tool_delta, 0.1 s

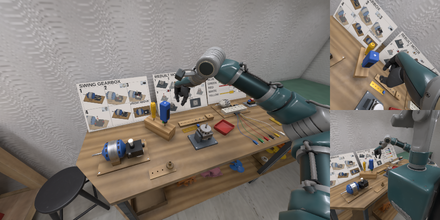R 72 275 446, -1 100 2, -51 -3 86, 9, tips 14 30 124, 15 64 125, 7 44 74, -10 40 66, -21 39 60. Base. Head -9 36. Camera 1363, 0 59 81, 100 0 0

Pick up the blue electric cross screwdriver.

R523524492501500481500t500500500i500500500m500500500r500500500l500500499 B500500500
